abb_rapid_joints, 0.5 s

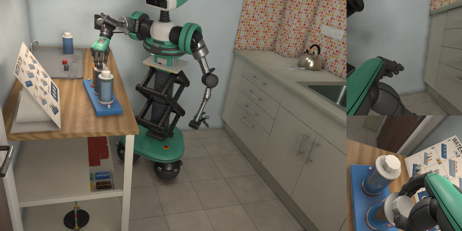R joints 107 17 -82 70 68 -73 42, 661 0 1031, 1 0 -100, 98 22 1, 38, tips 14 23 124, 24 74 125, 7 78 126, -10 43 56, -22 42 51. L joints -8 32 -40 54 58 -101 -127, -112 350 508, -77 31 -55, 60 63 -48, 96, tips 15 12 123, 21 -106 124, 4 -106 125, -13 -107 122, -28 -104 102. Torso joints 206. Base. Camera 1758 947 1532, -80 -37 -47, -48 87 12
T_ROB_R: MoveAbsJ [106.8,17.1,-82.3,69.6,68.4,-72.7,42.0], vmax, fine, tool0;
T_ROB_R: g_MoveTo 37.9;
T_ROB_R: Set_thumb [14.4,23.3,123.9];
T_ROB_R: Set_index [24.4,74.4,125.1];
T_ROB_R: Set_middle [6.8,78.2,125.7];
T_ROB_R: Set_ring [-10.0,43.3,55.7];
T_ROB_R: Set_little [-21.7,41.6,51.1];
T_ROB_L: MoveAbsJ [-7.6,32.4,-39.8,53.8,58.3,-101.3,-126.8], vmax, fine, tool0;
T_ROB_L: g_MoveTo 96.0;
T_ROB_L: Set_thumb [15.1,12.0,123.1];
T_ROB_L: Set_index [21.1,-105.7,124.2];
T_ROB_L: Set_middle [4.0,-106.2,125.3];
T_ROB_L: Set_ring [-12.5,-106.9,121.5];
T_ROB_L: Set_little [-28.1,-104.4,102.2];
Set_torso [205.7];
Set_base [0.0,0.0,0.0];

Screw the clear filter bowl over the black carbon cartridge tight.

T_ROB_R: MoveAbsJ [106.8,17.1,-82.4,69.6,68.3,-72.8,42.3], vmax, fine, tool0;
T_ROB_R: g_MoveTo 53.4;
T_ROB_R: Set_thumb [14.4,14.0,124.9];
T_ROB_R: Set_index [23.6,81.0,125.2];
T_ROB_R: Set_middle [6.8,82.7,124.7];
T_ROB_R: Set_ring [-10.0,41.1,61.9];
T_ROB_R: Set_little [-21.7,39.6,55.1];
